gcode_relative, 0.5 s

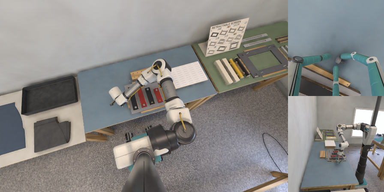R 453 71 20, 12 0 -99, 99 6 12, 31, tips 0 -22 199, 19 11 199, -19 11 199. Base. Camera 31 -21 1140, 34 -11 -93, -30 -95 0

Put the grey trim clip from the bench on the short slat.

G91 G1 X-0.4 Y-0.6 Z-2.6 A0.0 B0.0 C0.0 S25.8
M100 (thumb) 0.0 3.6 -0.3
M100 (index) -3.1 -1.5 0.0
M100 (middle) 2.6 -1.4 0.1
